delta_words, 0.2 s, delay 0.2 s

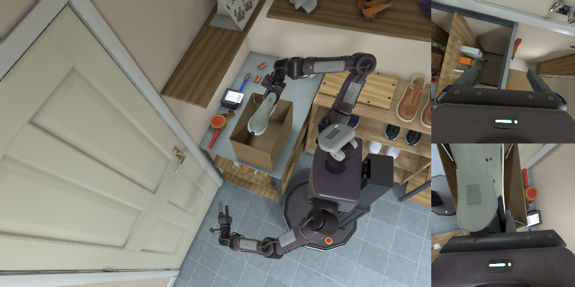R -3 1172 802, -43 89 -15, -81 -30 51, 9. L -328 1623 353, -5 5 100, -12 -99 4, 110. Base. Camera 2394, -21 88 43, 97 23 0

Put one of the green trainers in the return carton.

R right 3 down 58 away 1 tipaway 3 tipright 7 close 9 B500500500
